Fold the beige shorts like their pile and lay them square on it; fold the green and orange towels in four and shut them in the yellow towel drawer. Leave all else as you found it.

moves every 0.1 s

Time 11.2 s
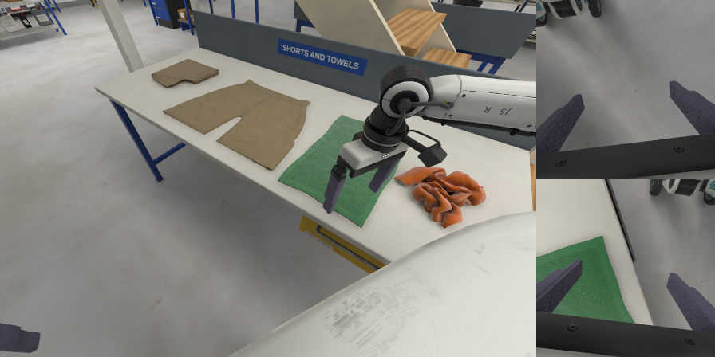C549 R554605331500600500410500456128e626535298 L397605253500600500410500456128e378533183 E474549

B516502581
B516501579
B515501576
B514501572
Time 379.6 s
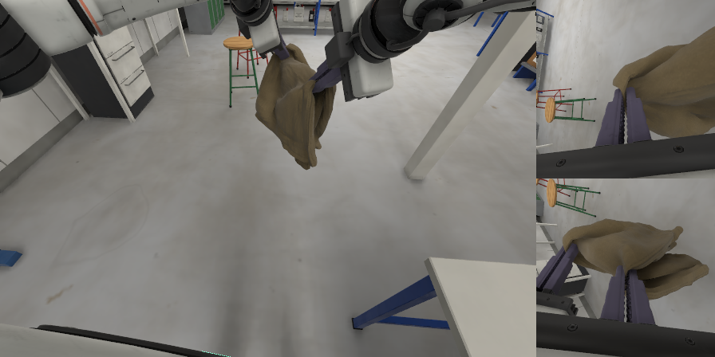C549 R527551364477569569521573435004e600489272 L513550406535565567524563426005e433516312 E509549

B549500500
B545500500
B540500500
B534500500
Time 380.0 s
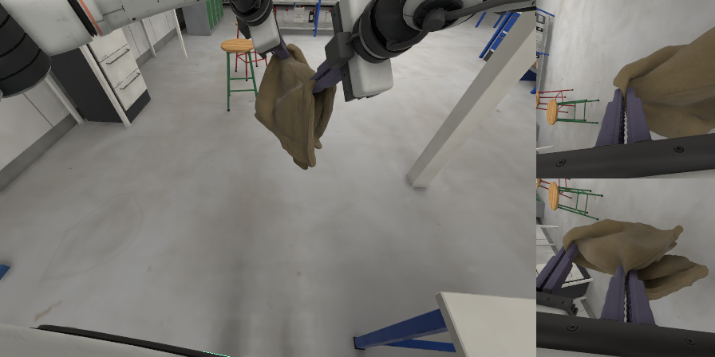C549 R527552364477569569521573435004e600489271 L513550406535565567524563426005e433516312 E509549

R500499498 B529500500
B525500500
B520500500
B514500500
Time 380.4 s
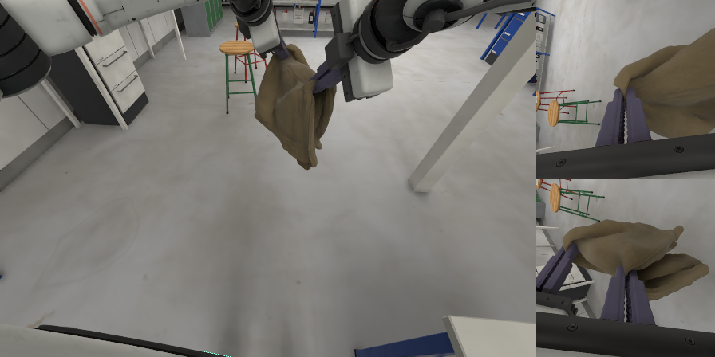C549 R527552364477569569521573435004e600489271 L513550406535565567524563426005e433516312 E509549

B508500500
hold
B501500497
B501500492
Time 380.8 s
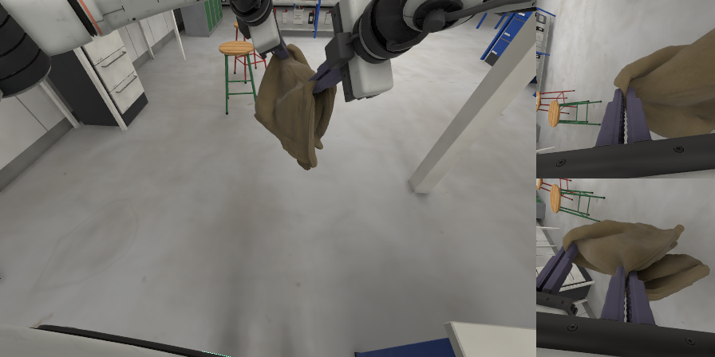C548 R527551364477569569521573435004e600489272 L513550406535565567524563426005e433516312 E509549

B502500486
B504500480
B505500475
R501500500 L501500500 B506500470
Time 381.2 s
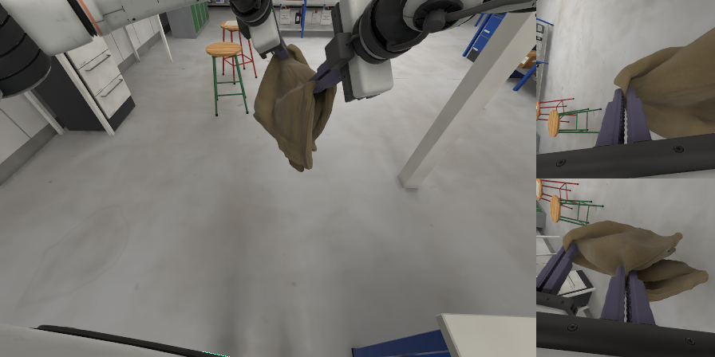C548 R527551364477569569521573435004e600489272 L513550406535565567524563426005e433516312 E509549

B506500465
R501499499 B507500459
R501499499 L501499500 B508500454
B509499450
